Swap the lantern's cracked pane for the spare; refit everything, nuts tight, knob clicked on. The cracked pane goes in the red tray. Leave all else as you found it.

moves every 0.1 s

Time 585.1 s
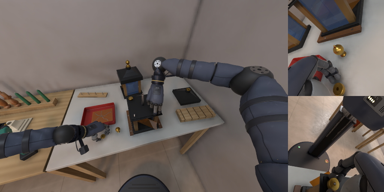C545 R514604329499600500493500400018t516530624i525562626m506565623r490543556l478542551e577547313 L436645311499600502437501422034t515478624i524429625m506429625r490460566l478461560e360559254 E500545

R499501499500447499500e461485508
R499501499500454498500t500508498i498493498e466472503
R500500499501474498500t500501500i500499500m500500499
Rt500499500i500501500m500501500
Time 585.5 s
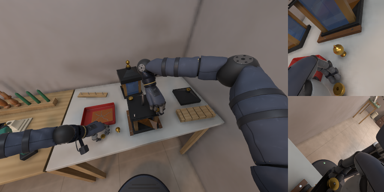C545 R514604329499600500550500414019t516529624i525563627m506564623r490543556l478542551e566540315 L436645311499600502437501422034t516478624i524429625m506429625r490460566l478461560e360559255 E500545

Rt499498500i500502500m500503500
Rt499497500i500504500m500505501
Rt499497500i500504500
Rt500497500m500501500
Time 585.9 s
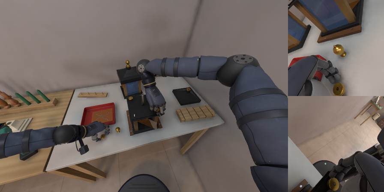C545 R514604329500600500551500414025t516527625i525566627m506568623r490543556l478542551e565540315 L436645311499600502437501422034t515478624i524429625m506429625r490460566l478461560e360559254 E500545

Ri500502500m500497500r500500501 Lt499500500
Ri499504499m500499501r500499502l500499501
Rt500499500i499503499m500501501r500498506l501498505
Ri499501499m500502501r500499504l500499504
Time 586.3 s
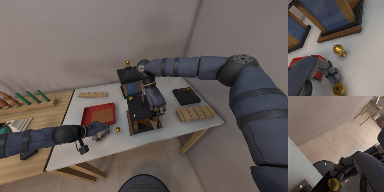C545 R514604329500600500551500414030t516524624i524570626m506568624r490542558l478540552e565540315 L436645311499600502437501422034t515478624i524429625m506429625r490460566l478461560e360559255 E500545

Rr500497504l501499506
R500500501500508500500m500501501r500498504
R500500501500527500500l501499504e513502498
R500500500500545500500l500500502e525501495
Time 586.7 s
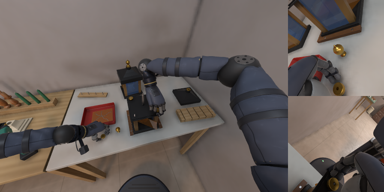C545 R514604329500600500536500407031t515524624i524570625m506570625r490539564l479539558e568540315 L436645311499600502437501422034t515477624i524429625m506429625r490460566l478461560e360559255 E500545

R501500500500552500500r500501501
R501500500500553501500r500501501e538499489
R500500500500553501500r500501501
R500499500500553501500e542495482
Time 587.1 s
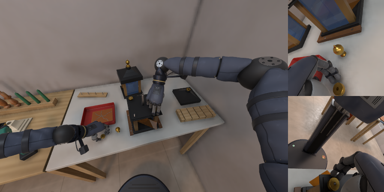C545 R514604329501600501461501408031t515524624i524570625m506570625r490540565l478539559e582540310 L436645311499600502437501422034t515478624i524429625m506429625r490460566l478461560e360559254 E500545

R500499500500553501500r500500501
R500499500500553501500e540488475
R500500499500553501500 Lt499501500
R500500499500552501500e526474474 Lt499501501
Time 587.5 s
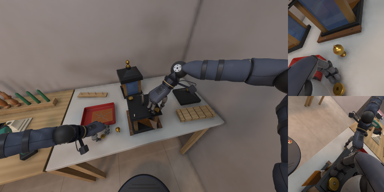C545 R514604329501600500412501453031t515524624i524570625m506570625r490540566l478539559e598535301 L436645311499600502437501422034t515478624i524429625m506429625r490460566l478461560e360559254 E500545

R499499499500550501500
R499499500501545501500
R499499499501532501500e487457486
R499499499500520500500
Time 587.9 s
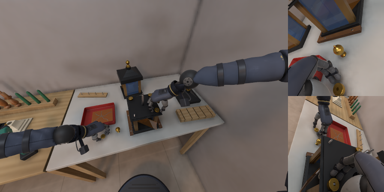C545 R514604329500600500403500523031t515524624i524570625m506570625r490540566l478539559e600519293 L436645311499600502437501422034t515478625i524429625m506429625r490460566l478461560e360559255 E500545

R499500500500514500500 Lt499501500
R500501501500513500500
R501500501500513499500e477473494
R501500500500513499500e482480495
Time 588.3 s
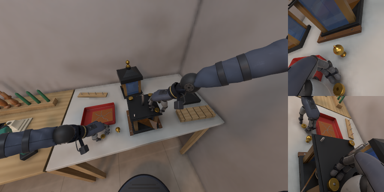C545 R514604329500600500410500543031t515524624i524570625m506570625r490540566l478539559e591506290 L436645311499600502437501422034t515478625i524429625m506429625r490460566l478461560e360559255 E500545

R500500499500512500500e490489497 Lt499501499
R500500499500513500500e495495498
R500500499499517500500e509509502
R499500500500522500500e523527507
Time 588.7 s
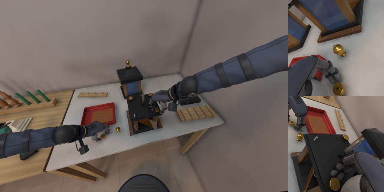C545 R514604328501600499420501560031t515524624i524570625m506570625r490540566l478539559e590505290 L436645311499600502437501422034t515478624i524429625m506429625r490460566l478461560e360559254 E500545

R500500502501525500500e524533510
R501500502501526500500
R500499501500532500500
R498500500500543500500
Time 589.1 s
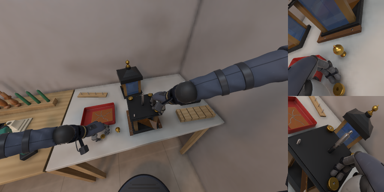C545 R514604329500600500445500583031t515524624i524570625m506570625r490540566l478539559e595515294 L435645311499600502437501422035t514479624i524429625m506429625r490460566l478461560e360559254 E500545

R498500500500551500500e461496521
R499500500500553500500 Lt501499501
R500500500500553499500e447493518
R500501499499553499500
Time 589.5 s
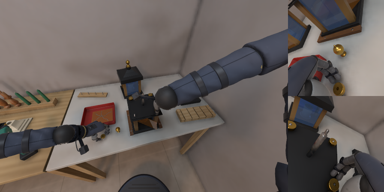C545 R514604329499600500524500597031t515524624i524570625m506570625r490540566l478539559e577513302 L436645311499600502437501422034t514478624i524429625m506429625r490460566l478461560e360559254 E500545

R500501500499553499500
R500501500499553499500e466518517
R500501500499553499500 Lt501500500
R500501499499553500500t500501500m500499500e472511509
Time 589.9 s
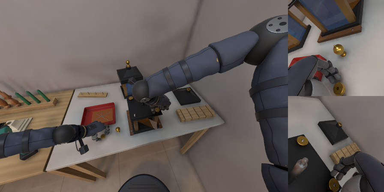C545 R514603329500600500585500553031t515524624i524570625m506570625r490540566l478539559e563519309 L436645311499600502437501422034t515478625i524429625m506429625r490460566l478461560e360559254 E500545

R499501499500547500500t500505500i500495500m500495500
R499500499500538499500m500495500e482502502
R500501499499532499500t499505500i500495500m500495500e470478489 Lt501499500
R500500501499527500500t500506499m500497499e461463479
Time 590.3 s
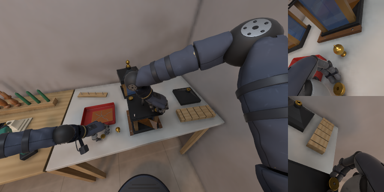C545 R514604328500600500600500501023t515528625i524566625m506565625r490540566l478539559e552517308 L436645311499600502437501422034t515478625i524429625m506429625r490460566l478461560e360559254 E500545

R500499501500517501500t502521493i499491497m500491496r500500498l501500498e473475484
R500499501t505533486i498485494m499485493r500500497
Rt504530487i498484494l501500497 Lt501500500
Rt504527489i497485495r500500497
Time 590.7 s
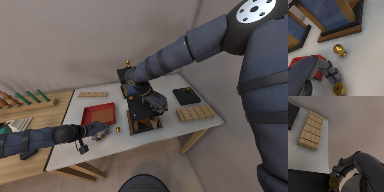C545 R513604329500600500598500481017t514532624i524564625m505563625r490540564l479539557e545510304 L436645311499600502437501422034t515478625i524429625m506429625r490460566l478461560e360559254 E500545

R501499500500495499500t504524491i497487496m500488495r500500497l500500498e503501501
R501500500500476499500t503521492i498490497m501490496r500500497l500500498e514504504
R502500500500457500500t502517495i499492498m501492497r500500497l500500498e528508507
R502500500500448501500t501512496i499494498m501495498r500500497l501501498e537512508
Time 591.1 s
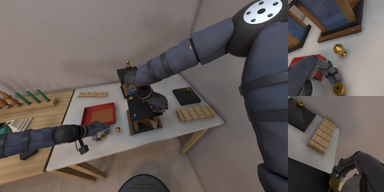C545 R514604328500600499599500513017t515531624i524564625m506563625r490540560l479539555e552512306 L436645311499600502437501422034t515477624i524429625m506429625r490460566l478461560e361559255 E500545

R501500501500447501500t500509498i499495499m500496499l500501498e540514506
R500500501500448500500t500507498i499497499m500497499r500501498l500501498e543516504
R500500501501448500500i500496499
R500500501501447501500t500509498l500501498
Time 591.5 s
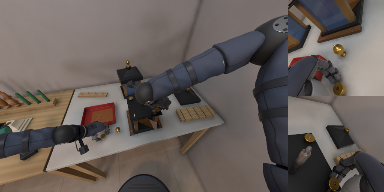C545 R514604329500600499562500579019t515529624i523564625m506563625r490540558l479541552e569518307 L436645311499600502437501422034t515478625i524429625m506429625r490460566l478461560e360559254 E500545

R500500501500447501500t500512497i499495499m500496498r499501499
R499500501500447500500t501515496i499494499m500494498e549504483
R499500501501447500500t501514496i499494498r500501499e548504479
R499500500500448501500i499493498r500502499
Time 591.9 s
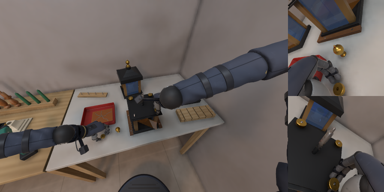C545 R514604329501600500488500599018t514530624i524563625m506563625r490541557l478542551e589519300 L435645311499600502437501422034t515478625i524429625m506429625r490460566l478461560e360559254 E500545

R499500500500450501500t501513496i499495498m500495498e539506478
R499500500500457501500t501511497i499495499
R499500500500465500500
R499500499500469500500 Lt501499499
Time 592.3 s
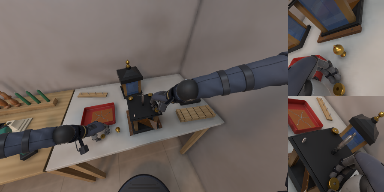C545 R514604329501600500432501573018t514530624i524564625m506563625r490543556l478542551e600519293 L435645311499600502437501422034t515478625i524429625m506429625r490460566l478461560e360559254 E500545

R499500500500471501500
R499500500500473501500t501510497e510515500
R499500500501474500500t502510498i500496499m500496499e518535504
R500500500500473500500e517543506
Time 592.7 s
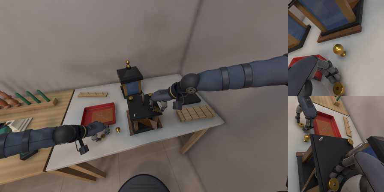C545 R514604329500600500409500540019t514529624i524563625m506562625r490543556l478542551e604525292 L436645311499600502437501422034t515477624i524429625m506429625r490460566l478461560e360559254 E500545

R500500500500470500500
R499500499500466500500t500509498i499497499m500497499 Lt500500501
R499500499500462500500t499505498i499498499m500498499l500500501 Lt500495500i500502500m500503500l501500499
R499500499500456500500t499504499r500499502l500500502e483525520 Lt500487498i499506499m500507498r500500498l501500497
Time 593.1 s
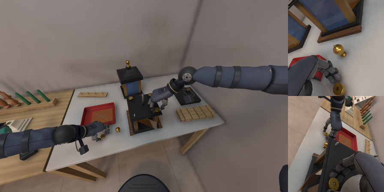C545 R514604329501600500400501493019t515529624i524564625m506563625r490543556l478542551e606540297 L436645311499600502437501422033t516477624i523429625m506429625r490460566l479461560e360559254 E500545

R499500500500450500500i500499499m500499499r500499503l501499503 Lt499501500i500499500m500499500r500500501l501500500
R500500500500447500500t500507498i500497499m500498499r500499503e466515526 Ll500500501
R500500499500447500500t501512497i499495499m500495498r500500501e461508525 Lt499508501
R500500499500447500500t501518495i499492498m500492497r500500499l500500499 Lt500506501
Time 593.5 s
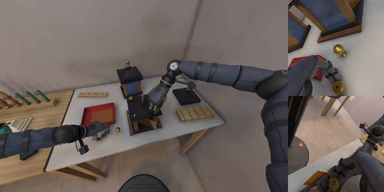C545 R514604329500600500432500427019t515530624i524564625m506563625r490542559l479541554e593546306 L436645311499600502437501422032t515475624i523429625m506429625r490460566l479461559e360559254 E500545

R500500499500447500500t502520493i498490497m500491496r500501498l500501498e456503521 Lt500505501
R500500500500447499500t501519494i499492498m500492497r500501498
R500500499501447499500t501516495i499493498m499493497r500501498e458497514 Lt500504501
R500500499501447499500t501515496m499494498e461485509
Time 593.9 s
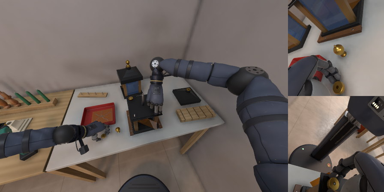C545 R514604329499600499502499400018t515530624i524563625m506562625r490543557l478541552e576547314 L436645311499600502437501422034t515478624i523428625m506428625r490460566l479461560e360559254 E500545

R500500500501448499500t500512497i499495499m500495499l500500499e463474505
R500500500501464499500t500505499i499498500m501498500e475476501
R501500500501485499500t500499500i500501500m501500500r500500501l500500501
R501500500501497499500t499498500i500501500m500502500r500500501l500500501
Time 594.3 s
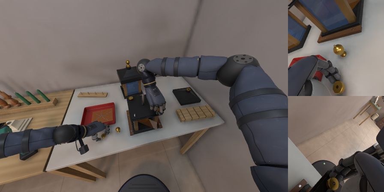C545 R514603329499600499551500414020t516529625i524564626m507563625r490543557l478541551e566539315 L436644311499600502437501422035t515478625i523428625m506428625r490460566l479461560e360559255 E500545

Rt499498499i500503499m500503499 Lt501503500
Rt499497500i500504500m500505500 Lt501502500
Rt500496500i500504500m500505500r500500502l500500501
Rt500497500r500500503l501498505
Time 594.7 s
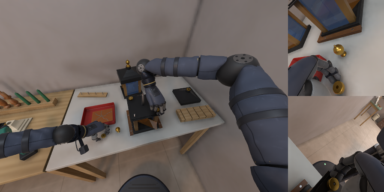C545 R514603329500600500551500414028t515525624i524568625m507568625r490543558l478541552e565539315 L436645311499600502437501422035t515478624i523428625m506428625r490460566l479461560e360559254 E500545

R501500500500501500500m500502500r500498506
R501500500500517500500r500499504l500499502
R500500500500538500500l500500502e520503497 Lt501501500
R500500501500550500500r500500502l501499502
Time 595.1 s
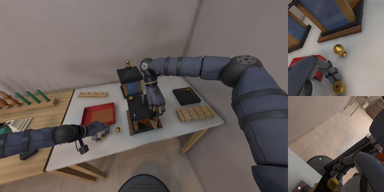C545 R514604329500600500527500404031t515524624i524569625m507569625r490541563l478540556e569540315 L436645311499600502437501422035t515478624i523428625m506428625r490460566l479461560e360559254 E500545

R501500501500553500500l501499503e537500490
R501500500500553500500l500500502
R500499499500553500500r500499501e542495483
R500499499500553501500
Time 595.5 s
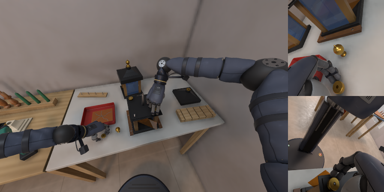C545 R514604329501600500461500408031t515524624i524569625m507569625r490541565l479539559e585540309 L436645311499600502437501422035t515479624i523428625m506428625r490460566l479461560e360559254 E500545

R500499500501553501500r500499501e542490476
R500500500501553501500 Lt501500500
R500500500500553501500e530478474
R500500499500551501500
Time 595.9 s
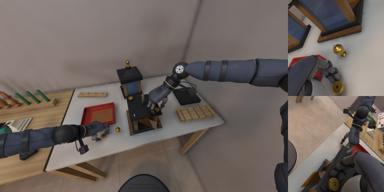C545 R514604329501600500404501471031t515524624i524569625m507569625r490540566l478539559e600534299 L435645311499600502437501422035t515478624i523428625m506428625r490460566l479461560e360559254 E500545

R500499499501548500500e506458478
R499499499501539501500 Lt501499501
R499499499500525501500
R500500500500516500500
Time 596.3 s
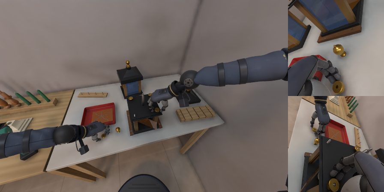C545 R514604329500600500404500527031t515524624i524569625m507569625r490540566l478539559e600518293 L436645311499600502437501422034t515478625i523428625m506428625r490460566l479461560e360559255 E500545

R500501501500513500500e478468494
R500500501500513500500e474468493
R500500500500513499500e477473494
R500499499500513499500e485483495
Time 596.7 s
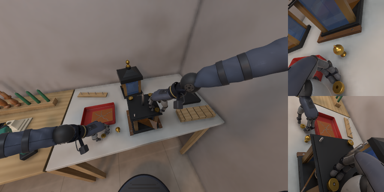C545 R514604329500600500411500545031t515524624i524569625m507569625r490540566l478539559e590506290 L436645311499600502437501422034t515478625i523428625m506428625r490460566l479461560e360559255 E500545

R500500499500513500500e492490497
R501501499500514500500e501500500 Lt500500499
R500500500500518500500
R499500501500523500500e524530508
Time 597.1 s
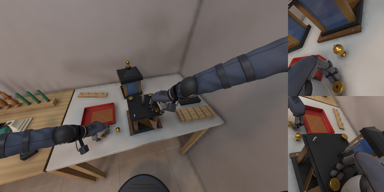C545 R514604328501600500422501563031t515524624i524569625m507569625r490540566l478539559e591506290 L436645311499600502437501422034t515478624i523428625m506428625r490460566l479461560e360559255 E500545

R500500502500525500500e519531510
R501500502500526500500
R500500500500535500500
R499500500500545500500e472499518
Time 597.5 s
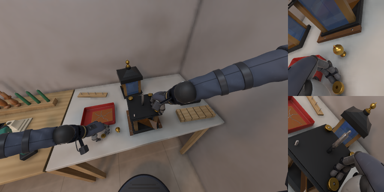C545 R514604329500600499455501589031t515524624i524569625m507569625r490540566l478539560e594515294 L435645311499600502437501422035t515478624i523428625m506428625r490460566l479461560e360559254 E500545

R499500500500551500500
R499500500500553499500e449492520
R499500500500553499500
R500500500500553499500
